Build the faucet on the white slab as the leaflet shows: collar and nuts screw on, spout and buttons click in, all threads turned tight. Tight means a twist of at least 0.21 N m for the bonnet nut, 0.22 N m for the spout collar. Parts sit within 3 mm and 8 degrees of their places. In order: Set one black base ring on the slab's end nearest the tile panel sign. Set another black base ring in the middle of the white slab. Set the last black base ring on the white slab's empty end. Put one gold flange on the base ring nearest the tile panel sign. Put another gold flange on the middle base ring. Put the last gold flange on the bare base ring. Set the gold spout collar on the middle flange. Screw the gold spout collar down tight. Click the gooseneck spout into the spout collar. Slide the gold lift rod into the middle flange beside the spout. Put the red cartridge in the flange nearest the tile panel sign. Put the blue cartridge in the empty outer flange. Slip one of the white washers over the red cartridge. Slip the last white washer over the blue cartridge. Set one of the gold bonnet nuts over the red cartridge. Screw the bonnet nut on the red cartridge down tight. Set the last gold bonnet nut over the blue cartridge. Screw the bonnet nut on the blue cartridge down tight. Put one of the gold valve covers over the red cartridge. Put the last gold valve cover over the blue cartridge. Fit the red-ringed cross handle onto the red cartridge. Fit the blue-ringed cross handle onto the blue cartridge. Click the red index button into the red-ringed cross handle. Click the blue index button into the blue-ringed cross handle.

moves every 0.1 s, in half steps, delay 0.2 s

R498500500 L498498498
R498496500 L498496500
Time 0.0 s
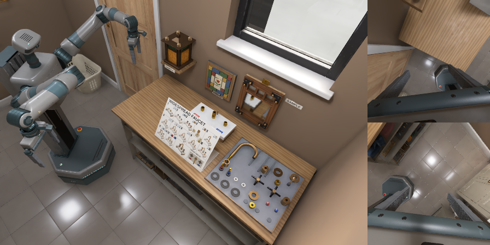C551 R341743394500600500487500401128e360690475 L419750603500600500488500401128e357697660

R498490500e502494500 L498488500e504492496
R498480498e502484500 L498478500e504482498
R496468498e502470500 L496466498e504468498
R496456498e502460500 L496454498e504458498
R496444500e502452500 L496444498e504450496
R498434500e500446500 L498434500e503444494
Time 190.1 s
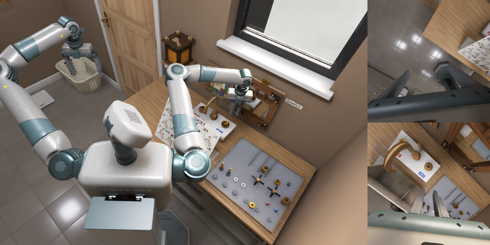C551 R579746463500600501599500483027e495669453 L377696486500600500600500499128e327643418

R475518348497504501500e497494498
R469534353497504501500
R464556365
R464580376
R465604401497502501500
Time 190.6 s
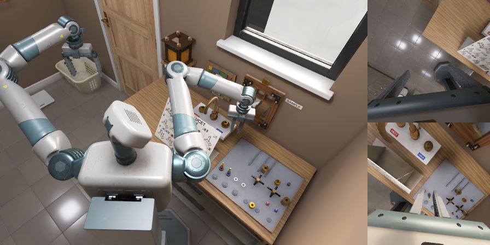C551 R576749434500600501598501480027e495666452 L377696486500600500600500499128e327643418

R469622429
R473636457e499612516
R478644479498502499500e490622508
R483640489e487616501 Le504502505
R487630494e488610497
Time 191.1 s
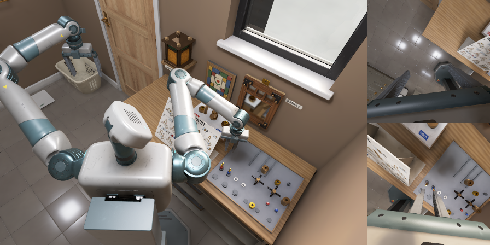C551 R569769416499600501598501479027e498680455 L377696486500600500600500499128e328642418

R490600496e489584495
R495570497e493556496
R499542497e495534497
hold
hold
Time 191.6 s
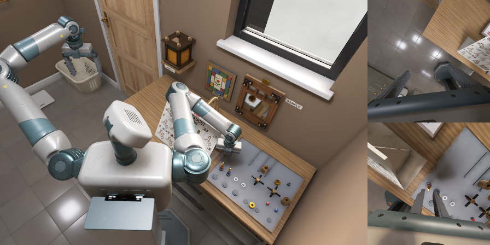C551 R566792415500600500598500479027e497700456 L377696486500600500600500499128e327643418

hold
hold
hold
R499516497
R500534496
R500554496
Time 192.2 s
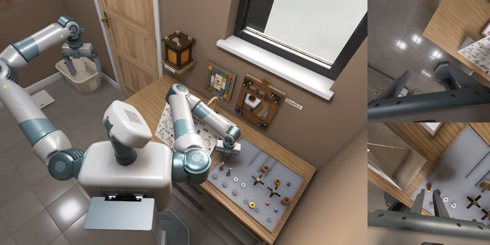C551 R566795415500600500598500479027e497702455 L377696486500600500600500499128e327642418

R502562497
R502560497
R501552498
R503534499
R501518498
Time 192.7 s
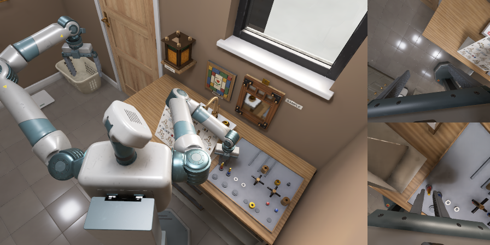C551 R565804415500600500598500478027e497710454 L377696486500600500600500499128e327642418

hold
hold
hold
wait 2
R501500498500500500473
hold
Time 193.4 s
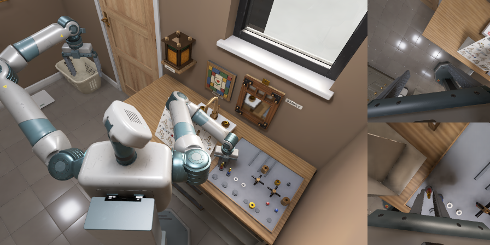C551 R566809415500600500598500478027e497713454 L377696486500600500600500499128e327642418

hold
hold
Re510478506
Re528454512
Re547424520
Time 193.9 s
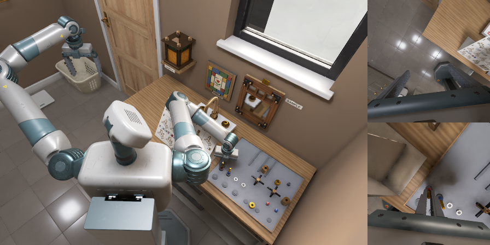C551 R565809415500600500598500478011e496713454 L377696486500600500600500499128e327642418

Re558412520
Re568408516
Re573408512
Re577410508 Le504500505
Re581410503
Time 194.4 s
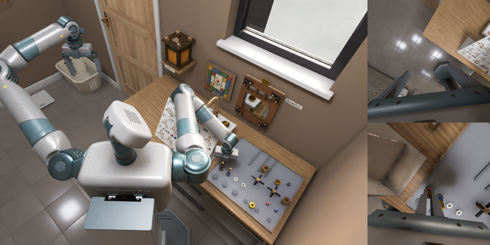C551 R566809415500600500598500478011e505701457 L377696486500600500600500499128e327643418

R501494498e574416499
R501464498e541420495
R501424498
R501372498
R499332497
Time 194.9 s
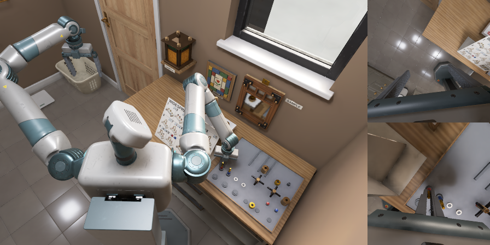C551 R566808415500600500598500478011e519684457 L377696486500600500600500499128e327642418

R499306497e469294440
R498298499499496502500e454288422
R495312516499470502500e432312413
R491330537499440502500e410350413
R487346558500410500500e396382417
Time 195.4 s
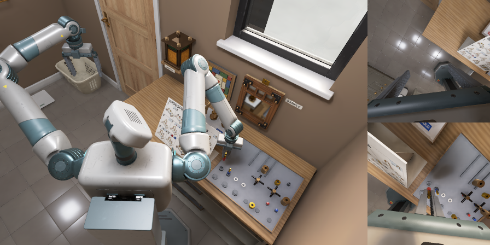C551 R565773416500600501598500480011e513644446 L377696486500600500600500499128e327642418

R485356573498392499500e397406419
R482372581500382500500e414424425
R481392583500378500500e434440435
R482422581500376500500e468448445
R482450581500376500500e493454455
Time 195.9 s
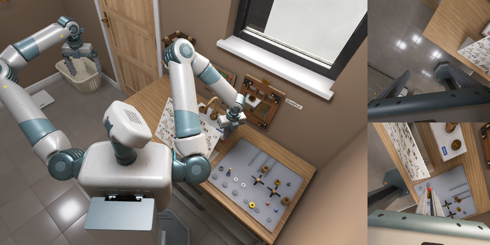C551 R563746427500600500594500534011e497626433 L377696486500600500600500499128e328642418

R484470582502376501500e511462467
R483482584502378501500e518472478
R482484585502378501500e524478484
R480486584502378501500e526480488
R480486584502376501500e533484492
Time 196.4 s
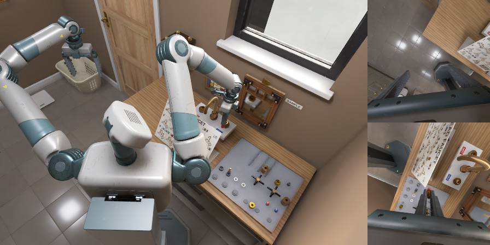C551 R559735443500600499537501593011e494617424 L377696486500600500600500499128e328642418

R481486583502376501500e536486494
R481486583502376501500
R481486583502378501500e525504509
R480486584502378501500e508518521
R480486584502378501500e493530531
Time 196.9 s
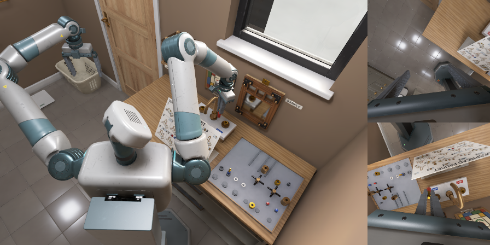C551 R555733460500600499455501589011e500614422 L377696486500600500600500499128e328642418

R480486584502376501500e489536536
R481486583502376501500e489540536
R481486583502376501500e491542537
R482488581502376501500e492546540
R481490583502376501500e490550543
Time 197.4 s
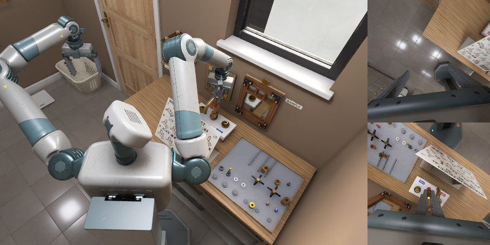C551 R551730477500600499403501526011e500618426 L377696486500600500600500499128e328642418

R481492583502376501500e489558545
R480496582500376500500e489562547
R481506580500376500500e494566548
R481528580500376500500e500576552
R481554583502376501500e506588558
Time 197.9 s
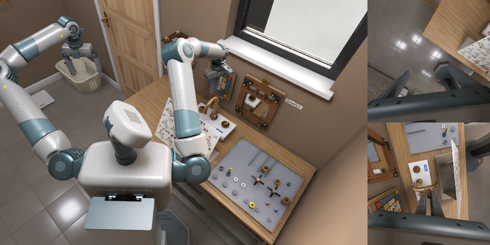C551 R548729494500600500417500445011e497627434 L377696486500600500600500499128e327642418

R481586583502376501500e509606565
R483610584502376501500e513622567
R483628584502376501500e520634567
R482636581502380501500e526640561
R485646569502396501500
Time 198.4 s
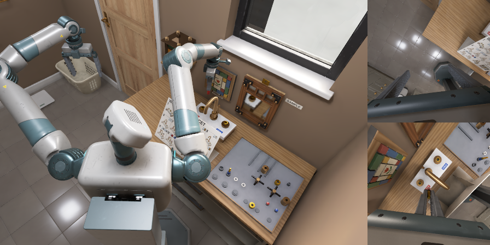C551 R544740511500600499486499401011e498644444 L377696486500600500600500499128e327642418

R486654553502418501500
R493658531502448501500
R498650515e518622523
R501618503e507602516
R501580498
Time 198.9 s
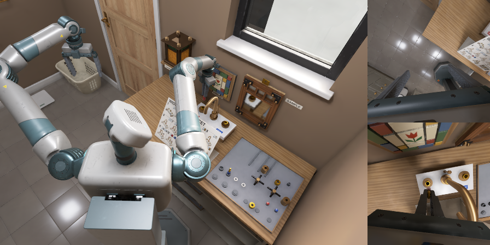C551 R541768524500600499550499414011e503669454 L377696486500600500600500499128e327642418

R501540498
hold
hold
R503500495502500501500
hold
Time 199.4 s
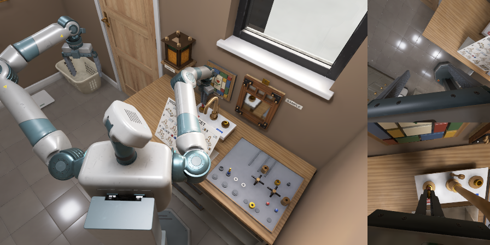C551 R540785525500600499554500416011e504681456 L377696486500600500600500499128e327643418

R502498497
hold
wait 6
R502500497
R500502496500502500500
R500504496500516500500
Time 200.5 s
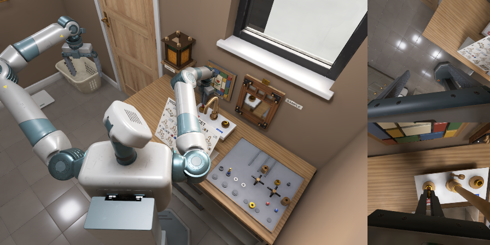C551 R540785525500600500554500416011e504681456 L377696486500600500600500499128e327643418

R500506496500532500500
R501506498500544500500
R501508498500548500500
R501506498500536500500
hold
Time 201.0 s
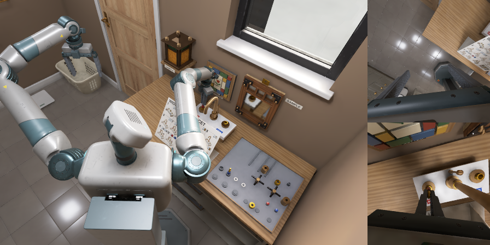C551 R540786525500600500540500408011e503682456 L377696486500600500600500499128e327643418

hold
hold
hold
R502512497
R502524497
R502536497
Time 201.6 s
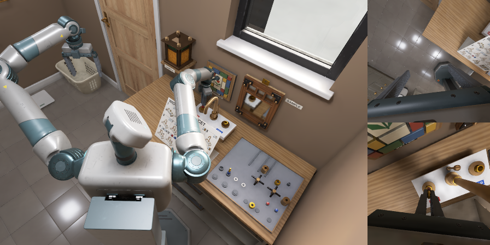C551 R540787525500600500528500404011e503684456 L377696486500600500600500499128e327643418

R501534498
R501524498
R502512497
hold
hold
